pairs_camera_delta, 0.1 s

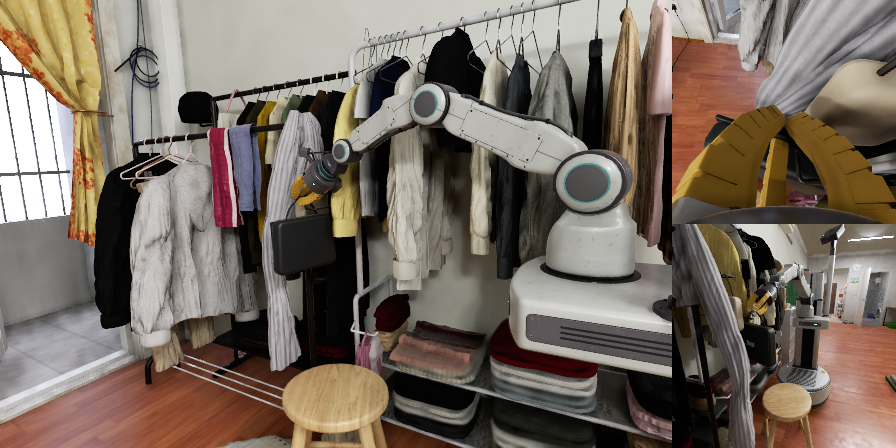R -117 -76 1196, -61 47 64, 40 -52 76, 1. Camera 1069, -5 -99 -15

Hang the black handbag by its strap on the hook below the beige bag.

position x=+7 y=+2 z=-4 rotation rx=+2.2 ry=-1.7 rz=-2.8 grip=+1
